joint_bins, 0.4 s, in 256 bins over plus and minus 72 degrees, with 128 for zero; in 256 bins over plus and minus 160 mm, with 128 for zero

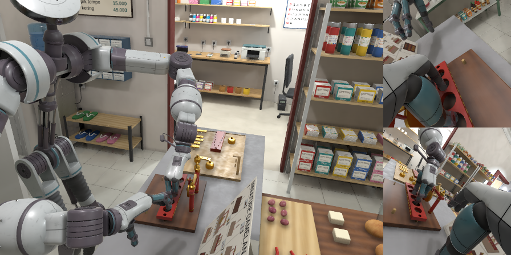R joints 22 50 -3 97 108 -66 -64, 620 -355 994, 22 43 -87, 37 79 49, 119, tips 21 -14 152, 30 130 154, 6 130 154. L joints 99 26 -113 98 97 -30 -20, 607 -98 913, 0 0 -100, -10 100 0, 31, tips 21 -23 153, 21 -93 155, 9 -55 79. Torso joints 544. Base. Camera 909 -969 1620, -24 88 -41, 96 28 4

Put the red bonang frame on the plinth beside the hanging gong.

128 128 128 128 128 128 128 255 128 128 128 128 128 128 128 128 128 127 128 128 127 128 128 127 33 128 128 128 128 128 128 128 128 128 128 128 128 128
